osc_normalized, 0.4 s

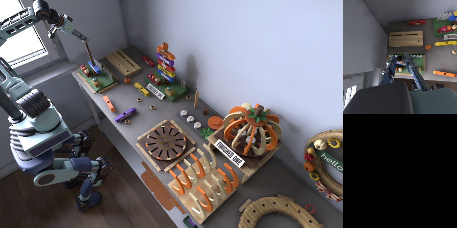R 429 257 307, 53 16 -83, 26 -96 -2, 28. Base. Camera 95 -972 1053, 39 49 -78, 77 -63 -1

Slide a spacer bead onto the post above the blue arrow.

[0.001, 0.001, -0.242, 0.000, 0.000, 0.000, 0.75, 0.000, 0.000, 0.000]
